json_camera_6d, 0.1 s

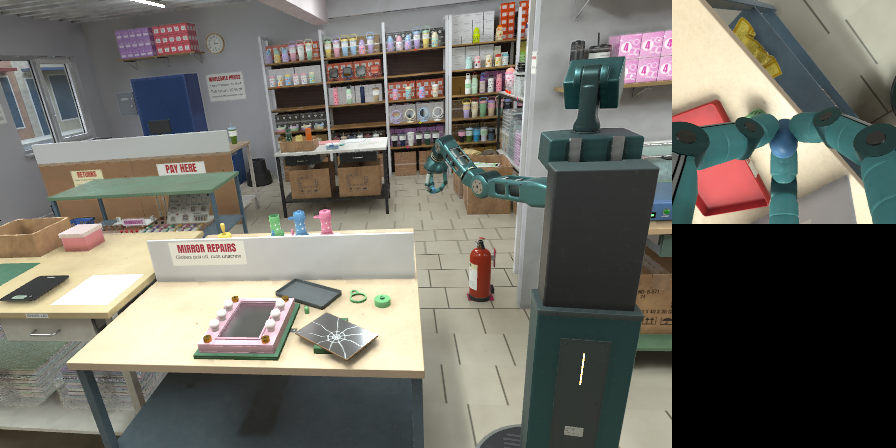R 429 -151 1845, 4 86 50, 19 49 -85, 10, tips 0 -13 150, 11 6 151, -12 7 151. Base. Camera 827, -9 -93 -35
{"arm": {"position": [0.429, -0.151, 1.845], "rotation": [0.981, -0.131, 0.141, 0.188, 0.487, -0.853], "gripper": 0.010, "thumb": [0.000, -0.013, 0.150], "index": [0.011, 0.006, 0.151], "middle": [-0.012, 0.007, 0.151]}, "base": [0.000, 0.000, 0.000]}

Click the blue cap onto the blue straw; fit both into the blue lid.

{"arm": {"position": [0.428, -0.151, 1.844], "rotation": [0.981, -0.131, 0.141, 0.188, 0.488, -0.852], "gripper": 0.037, "thumb": [-0.001, 0.015, 0.131], "index": [-0.030, -0.012, 0.111], "middle": [0.029, -0.015, 0.106]}, "base": [0.031, 0.001, 0.049]}
